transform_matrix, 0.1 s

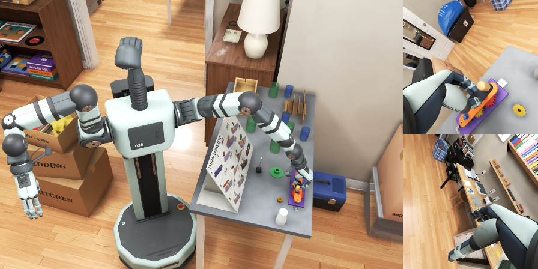R 383 -410 406, 0 0 -100, 100 0 0, 81, tips 13 -10 103, 18 89 104, 3 90 105, -11 90 102. L 426 603 116, -11 -15 -98, -55 -81 18, 12, tips 12 -25 104, 19 -48 104, 5 -51 104, -8 -36 47. Base. Camera 1174 -142 1382, -66 25 -71, 33 94 1
right matrix: 0.000 1.000 -0.001 0.383 1.000 0.000 0.000 -0.410 0.000 -0.001 -1.000 0.406; gripper: 0.081; thumb: 0.013 -0.010 0.103; index: 0.018 0.089 0.104; middle: 0.003 0.090 0.105; ring: -0.011 0.090 0.102
left matrix: 0.826 -0.552 -0.113 0.426 -0.563 -0.813 -0.147 0.603 -0.011 0.185 -0.983 0.116; gripper: 0.012; thumb: 0.012 -0.025 0.104; index: 0.019 -0.048 0.104; middle: 0.005 -0.051 0.104; ring: -0.008 -0.036 0.047
base: 0.000 0.000 0.000

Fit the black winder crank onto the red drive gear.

right matrix: 0.000 1.000 -0.001 0.383 1.000 0.000 0.001 -0.410 0.001 -0.001 -1.000 0.406
left matrix: 0.848 -0.514 -0.127 0.434 -0.530 -0.825 -0.198 0.616 -0.003 0.236 -0.972 0.092; gripper: 0.000; thumb: 0.016 -0.050 0.094; index: 0.018 -0.038 0.100; middle: 0.004 -0.040 0.100
